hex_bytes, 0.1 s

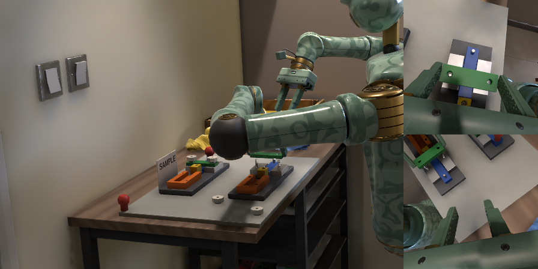R 222 376 1952, -44 82 -38, -67 -1 75, 42. L 145 453 1759, 25 77 59, 92 0 -40, 88. Base. Camera 1394, -1 22 98, 100 7 0

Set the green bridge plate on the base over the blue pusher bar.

8008008008008008009DA7F38058158008008004A7800800800
